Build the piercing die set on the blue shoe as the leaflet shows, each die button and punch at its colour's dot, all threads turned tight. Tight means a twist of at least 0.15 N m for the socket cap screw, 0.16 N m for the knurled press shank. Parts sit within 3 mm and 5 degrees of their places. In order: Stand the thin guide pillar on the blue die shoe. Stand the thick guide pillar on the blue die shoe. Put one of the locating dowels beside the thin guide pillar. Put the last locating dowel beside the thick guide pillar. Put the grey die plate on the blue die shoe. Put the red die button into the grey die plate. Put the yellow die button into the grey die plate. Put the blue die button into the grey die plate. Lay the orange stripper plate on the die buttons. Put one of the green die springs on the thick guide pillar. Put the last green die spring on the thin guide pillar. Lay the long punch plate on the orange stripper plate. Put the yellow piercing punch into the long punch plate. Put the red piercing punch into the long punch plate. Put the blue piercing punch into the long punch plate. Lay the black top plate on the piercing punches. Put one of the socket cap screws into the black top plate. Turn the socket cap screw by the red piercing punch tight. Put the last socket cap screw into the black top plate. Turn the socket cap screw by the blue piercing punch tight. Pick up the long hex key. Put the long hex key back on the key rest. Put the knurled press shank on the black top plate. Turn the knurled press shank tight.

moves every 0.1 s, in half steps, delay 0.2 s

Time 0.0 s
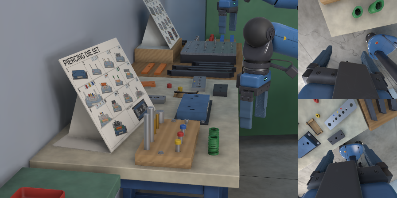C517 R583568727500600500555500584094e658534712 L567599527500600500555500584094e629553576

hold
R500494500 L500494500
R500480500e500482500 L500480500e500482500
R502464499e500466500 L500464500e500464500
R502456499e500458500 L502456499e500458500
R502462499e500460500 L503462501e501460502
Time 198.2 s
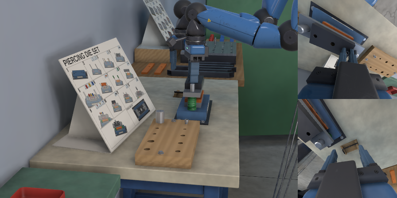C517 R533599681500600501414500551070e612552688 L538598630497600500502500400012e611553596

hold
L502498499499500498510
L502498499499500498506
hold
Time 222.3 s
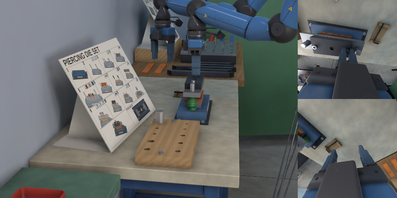C517 R514593702500600500425500566070e593543695 L543597654501600500542500591012e606548607

L497500502501610502500
L498500504501610502500
L498500504500612500500
L498500504500610500500
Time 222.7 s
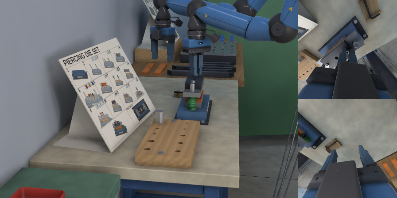C517 R514593702500600500425500566070e593543695 L543597654500600499592500539012e606548607

L498500504501610502500
L499500503501610502500
L500500504502610499500
L500500504502610499500
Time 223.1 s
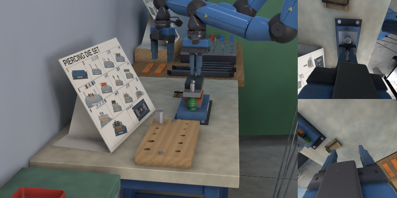C517 R514593702500600500425500566070e593543695 L543597654500600499591500457012e606548607

L500500504503610501500
L500500504501610502500
L501500502500610500500
L501500502500604500500
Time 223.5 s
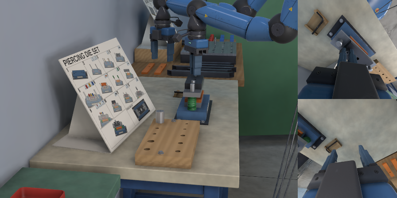C517 R514593702500600500425500566070e593543695 L543597654500600500529500404012e606549607

L501500502500564500500
L501500502502522499500
hold
hold
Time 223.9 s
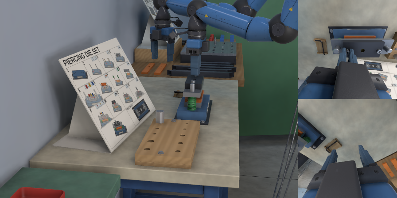C517 R514593702500600500425500566070e593543695 L543597655499600500461500408012e607549607

hold
hold
L501500502500500500510
L501500502500500500506
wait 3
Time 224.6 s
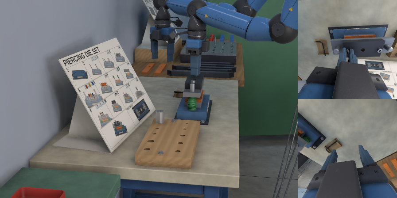C517 R514593702500600500425500566070e593543695 L543597655500600500460500409012e607549607

hold
L499498498500472500500
L499498498500426500500
L502500499500394500500
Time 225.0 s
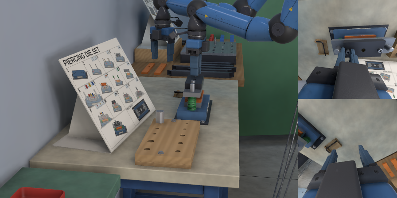C517 R514593702500600500425500566070e593543695 L543597655500600500462500407018e606549607

L502500499500384500500
L500500500500382500500
L500500500500382500500
L500500500500382500500
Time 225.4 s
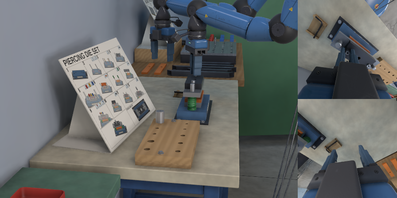C517 R514593702500600500425500566070e593543695 L543597655499600500539500408018e607549607

L500498500500382500500
L502498499500384500500
L502500499500384500500
L500500500499382498500
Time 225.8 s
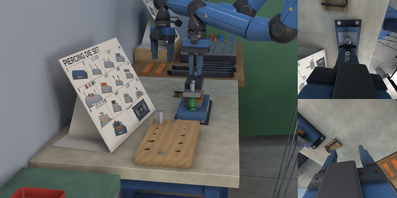C517 R514593702500600500425500566070e593543695 L543597655499600500596500473018e606548607

L500498500499382498500
L500498500500382500500
L500500500500382500500
L500500500500382500500
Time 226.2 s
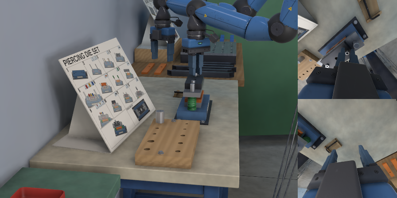C517 R514593702500600500425500566070e593543695 L543597655501600499581500558018e606548607

L500500500500382500500
L502500499500382500500
L502500499500384500500
L501500502500384500500
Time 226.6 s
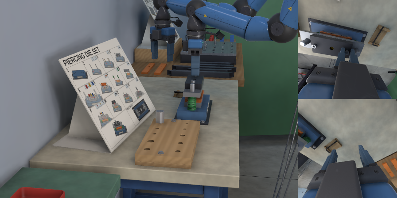C517 R514593702500600500425500566070e593543695 L543597655501600500505500600018e606548607

L501498502500382500500
L500498500500382500500
L500500500500382500500
L500500500500382500500
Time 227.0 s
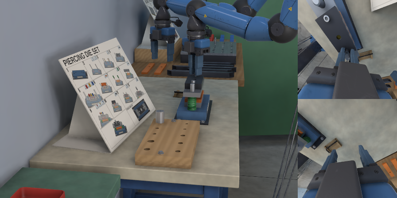C517 R514593702500600500425500566070e593543695 L543597655501600500425500566018e606548607

L500500500500384500500
L500498500500384500500
L500498500498382501500
L502500499498408501482
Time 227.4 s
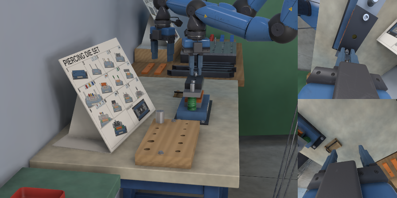C517 R514593702500600500425500566070e593543695 L543597655500600501401501483018e606548607

L500500500500458500500
L500500500
hold
L502500499500500500500
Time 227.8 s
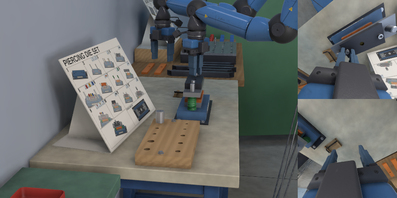C517 R514593702500600500425500566070e593543695 L543597655500600501423500436018e606549607

hold
L500498500500526500500
L500498500500574500500
L500498500500606500500
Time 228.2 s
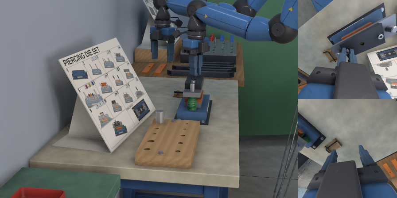C517 R514593702500600500425500566070e593543695 L543597655500600501422500438012e606549607

L500498500500616500500
L500500500500618500500
L499500498500618500500
L499500498500618500500
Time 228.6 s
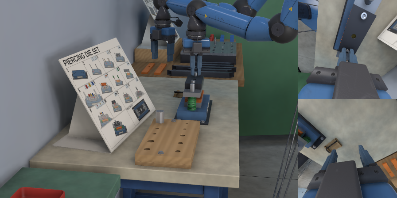C517 R514593702500600500425500566070e593543695 L543597655501600500401500512012e606548607

L497500499500618500500
L497500499500616500500
L497500499500616500500
L497500499500618500500
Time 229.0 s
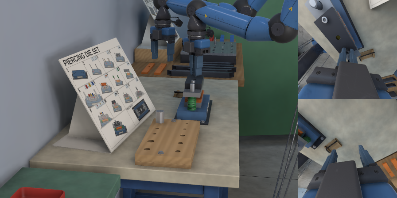C517 R514593702500600500425500566070e593543695 L543597655501600500447501585012e606548607

L496500500500618500500
L497500502501618502500
L497500502501618502500
L497500502500616500500
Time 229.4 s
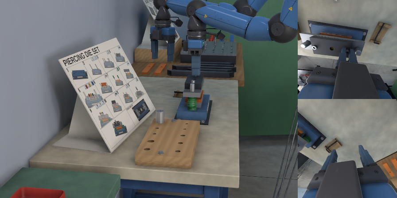C517 R514593702500600500425500566070e593543695 L543597654501600499533500594012e606548607

L497500502500616500500
L498500504502618499500
L498500504503618501500
L498500504501618502500
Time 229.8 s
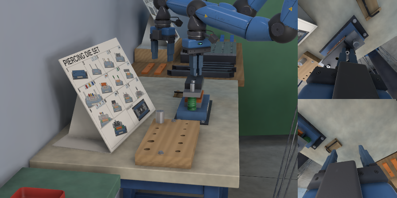C517 R514593702500600500425500566070e593543695 L543597654500600499594500533012e606548607

L498500504501618502500
L499500505500618500500
L500500504500618500500
L500500504502618499500
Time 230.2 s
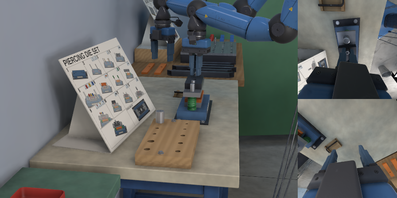C517 R514593702500600500425500566070e593543695 L543597654500600499585500447012e606548607

L500500504502618499500
L502500503502618499500
L502500503503616501500
L501500502502590499500
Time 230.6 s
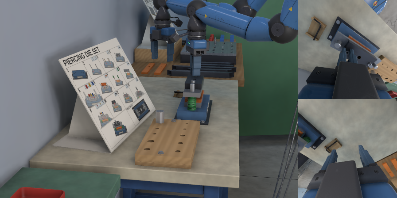C517 R514593702500600500425500566070e593543695 L543597654500600499511500401012e606548607

L501500502500544500500
hold
hold
L501500502500500500510
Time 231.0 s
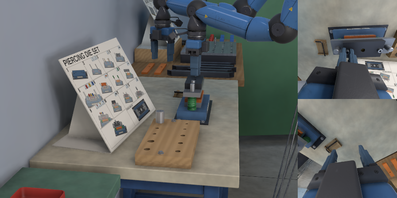C517 R514593702500600500425500566070e593543695 L543597655499600500459500409012e606549607

L501500502500500500506
hold
hold
L500498500500492500500
L502498499500450500500
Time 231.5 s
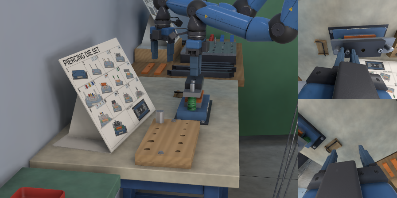C517 R514593702500600500425500566070e593543695 L543598655499600500459500409018e606549607

L502500499500404500500
L501500497500386500500
L499500498500384500500
L500500500500382500500
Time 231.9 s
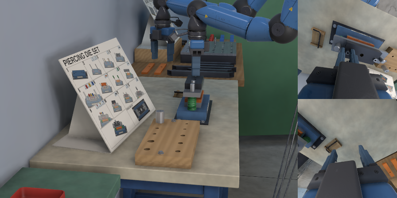C517 R514593702500600500425500566070e593543695 L543598655500600500507500400018e607549607

L500498500500382500500
L500498500500382500500
L500500500500382500500
L500500500500384500500
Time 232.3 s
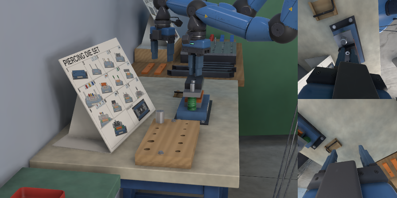C517 R514593702500600500425500566070e593543695 L543597655500600500582500443018e606548607

L502498499500384500500
L502500499500382500500
L501500502500382500500
L501500502500382500500
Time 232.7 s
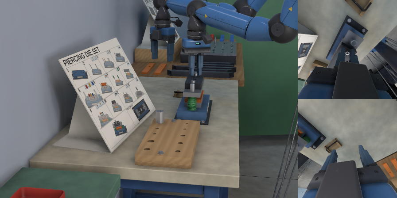C517 R514593702500600500425500566070e593543695 L543597654500600500596500528018e606548607

L500498500500382500500
L502500499500382500500
L500500500500384500500
L500500500500382500500
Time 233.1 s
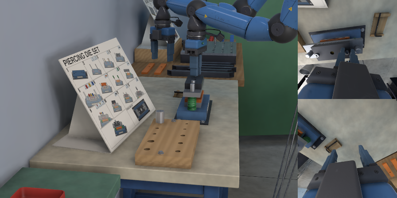C517 R514593702500600500425500566070e593543695 L543597655500600500537500593018e606548607

L500498500500382500500
L500498500500382500500
L500500500500382500500
L500500500500382500500
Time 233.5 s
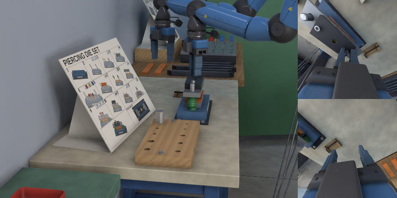C517 R514593702500600500425500566070e593543695 L543597655501600500451501587018e606548607

L502500499500382500500
L502500499501384502500
L500500500501384502500
L501498502500382500500
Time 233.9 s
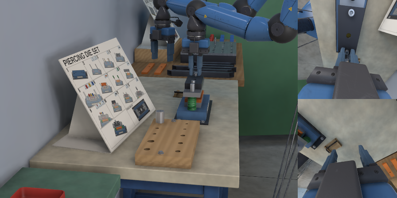C517 R514593702500600500425500566070e593543695 L543598655501600500401501516018e606548607

L500498500500390500482
L500500500500432500500
L500500500500476500500
hold
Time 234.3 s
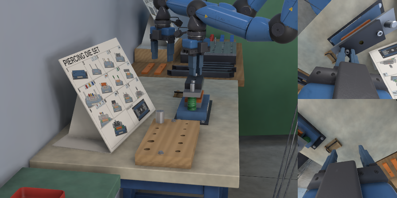C517 R514593702500600500425500566070e593543695 L543597655500600501421500439018e606549607

hold
hold
L500498500500508500500
L500498500500550500500
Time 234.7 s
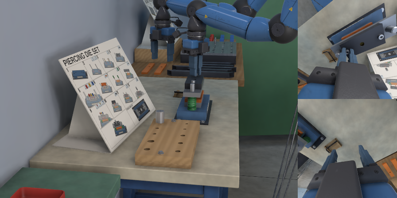C517 R514593702500600500425500566070e593543695 L543598655500600500424500435012e606549607

L500498500500594500500
L500498500500614500500
L500498500500618500500
L500498500500618500500
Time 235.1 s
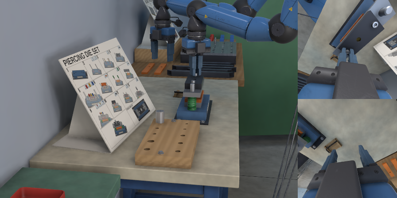C517 R514593702500600500425500566070e593543695 L543598655500600500403500478012e606549607

L499498498500618500500
L499498498500618500500
L497498499500616500500
L497498499500616500500
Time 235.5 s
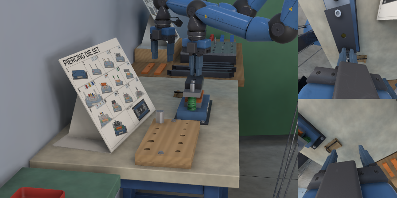C517 R514593702500600500425500566070e593543695 L543598655501600500422500563012e606548607

L497498499500618500500
L498498501500618500500
L497498502500618500500
L497498502502618499500
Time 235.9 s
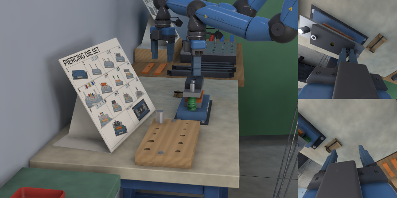C517 R514593702500600500425500566070e593543695 L543598654501600499500501600012e606548607

L497498502503618501500
L497498502501618502500
L498498504501616502500
L498498504501618502500
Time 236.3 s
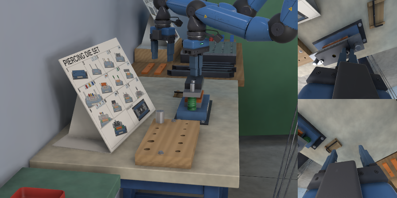C517 R514593702500600500425500566070e593543695 L543598654501600499578500562012e606548607

L498498504501618502500
L498498504500618500500
L499498503500618500500
L499498503503618501500
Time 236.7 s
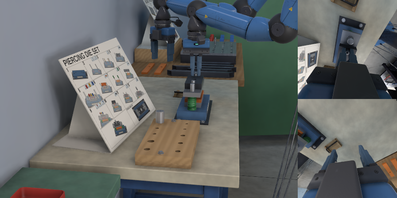C517 R514593702500600500425500566070e593543695 L543598654500600499598500478012e606548607

L499496503502618499500
L499496503500618500500
L499496503501616502500
L499496503503616501500
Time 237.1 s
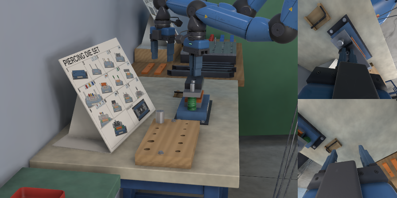C517 R514593702500600500425500566070e593543695 L543598654500600499543499410012e606549607

L501496502502610499500
L501496502500568500500
L501496502500524500500
hold
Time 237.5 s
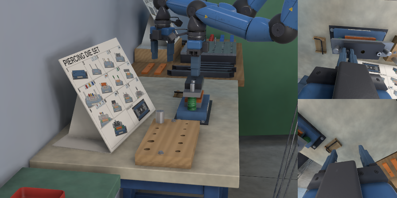C517 R514593702500600500425500566070e593543695 L543598655500600500464500407012e607549607

hold
L501496502501500502510
L501496502501500502506
hold
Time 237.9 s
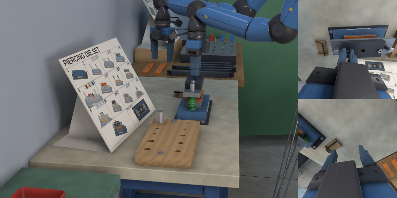C517 R514593702500600500425500566070e593543695 L543598655500600500460500409012e607549607

hold
hold
hold
L501502497499492498500
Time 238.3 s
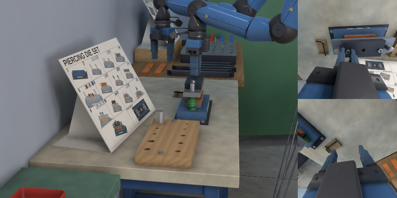C517 R514593702500600500425500566070e593543695 L543597655499600501460500409018e607549607

L501502497499450498500
L500500500500406500500
L500498500500386500500
L500498500500382500500
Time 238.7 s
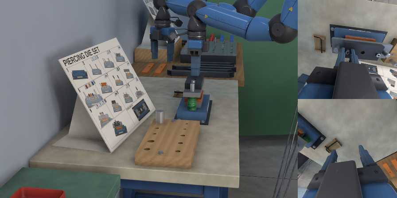C517 R514593702500600500425500566070e593543695 L543598655500600500485500401018e606549607

L500500500500382500500
L502500499500384500500
L502500499500382500500
L500500500500382500500
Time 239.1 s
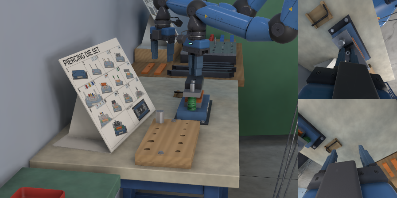C517 R514593702500600500425500566070e593543695 L543598655500600500568500426018e606548607

L500498500500382500500
L500498500500382500500
L500500500500384500500
L502500499500382500500
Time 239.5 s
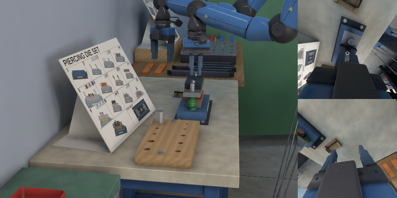C517 R514593702500600500425500566070e593543695 L543597655500600500600500507018e606548607

L502498499500382500500
L500498500499382498500
L500500500500384500500
L500500500500384500500
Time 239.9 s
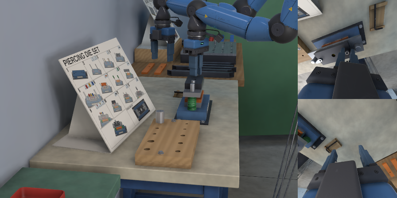C517 R514593702500600500425500566070e593543695 L543597655500600499557500582018e606548607

L501500502500382500500
L500498500500382500500
L502500499500382500500
L502500499500382500500
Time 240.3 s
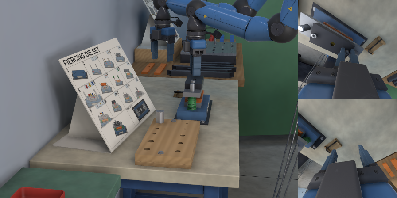C517 R514593702500600500425500566070e593543695 L543597655501600500471501596018e606548607

L500500500501382502500
L500498500501382502500
L500498500500384500500
L500500500500384500500
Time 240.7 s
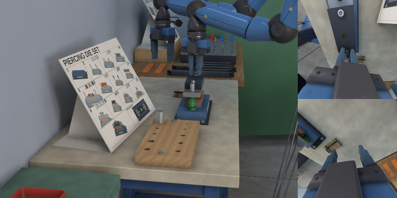C517 R514593702500600500425500566070e593543695 L543598655500600500407500537018e606548607

L500500500500382500500
L501500502500390500482
L501498502500432500500
hold
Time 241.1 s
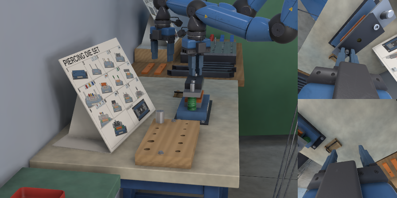C517 R514593702500600500425500566070e593543695 L543598655500600501418500443018e606549607

hold
L500500500500500500500
hold
L502500499500508500500
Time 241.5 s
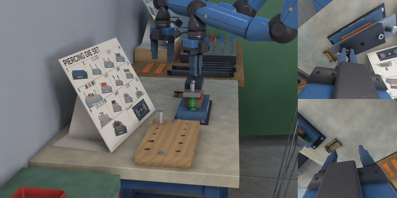C517 R514593702500600500425500566070e593543695 L543597655500600501424500435012e606549607

L502500499500550500500
L502500499500594500500
L502500499500614500500
L500500500500616500500
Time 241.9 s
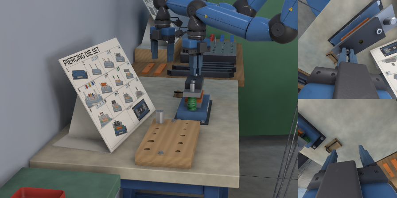C517 R514593702500600500425500566070e593543695 L543597655500600501409500458012e606549607

L499500498500616500500
L499500498500618500500
L499500498500618500500
L497500499500618500500
